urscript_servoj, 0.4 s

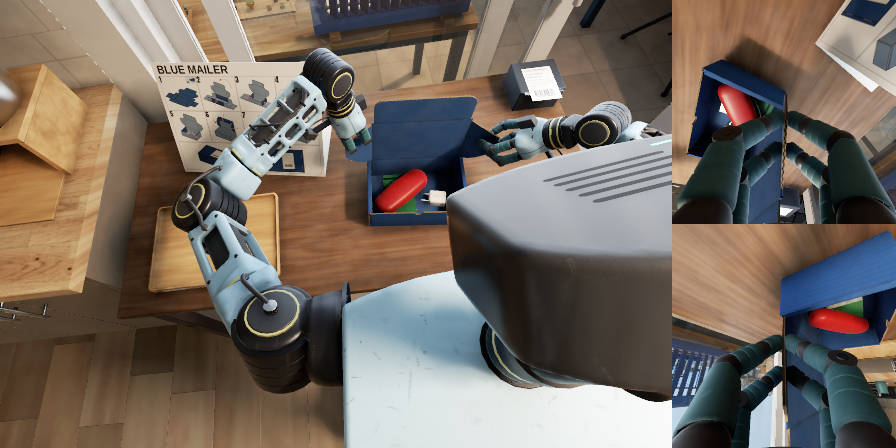R joints 39 62 -52 110 83 -47 -115, 510 -155 162, 38 60 -71, -86 51 -2, 0, tips 18 -7 131, 19 7 130, -19 8 131, -19 -6 131. L joints 63 39 -60 96 71 -93 -104, 522 147 197, 11 -15 -98, 89 45 3, 0, tips 18 8 131, 19 -6 131, -19 -7 131, -19 7 130. Torso joints 731. Base. Camera 29 130 859, 40 9 -91, -1 -99 -10
servoj([0.6747, 1.0754, -0.9005, 1.9276, 1.4401, -0.8133, -2.0088]) # right
rq_move(255) # right
set_thumb([0.018, -0.007, 0.131]) # right
set_index([0.019, 0.007, 0.130]) # right
set_middle([-0.019, 0.008, 0.131]) # right
set_ring([-0.019, -0.006, 0.131]) # right
servoj([1.1052, 0.6766, -1.0397, 1.6750, 1.2442, -1.6309, -1.8107]) # left
rq_move(255) # left
set_thumb([0.018, 0.008, 0.131]) # left
set_index([0.019, -0.006, 0.131]) # left
set_middle([-0.019, -0.007, 0.131]) # left
set_ring([-0.019, 0.007, 0.130]) # left
set_torso([0.731])
set_base([0.000, 0.000, 0.0000])

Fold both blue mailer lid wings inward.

servoj([0.4425, 1.0267, -0.8774, 2.2650, 0.4500, -0.9094, -0.9219]) # right
rq_move(254) # right
set_thumb([0.019, 0.004, 0.126]) # right
set_index([0.019, -0.007, 0.123]) # right
set_middle([-0.019, -0.008, 0.123]) # right
set_ring([-0.019, 0.010, 0.123]) # right
servoj([1.0423, 0.7106, -1.0550, 1.8960, 1.0812, -1.6199, -1.1512]) # left
set_thumb([0.018, -0.003, 0.126]) # left
set_index([0.019, 0.008, 0.123]) # left
set_middle([-0.019, 0.009, 0.123]) # left
set_ring([-0.019, -0.007, 0.124]) # left
set_base([0.000, 0.000, -0.0001])
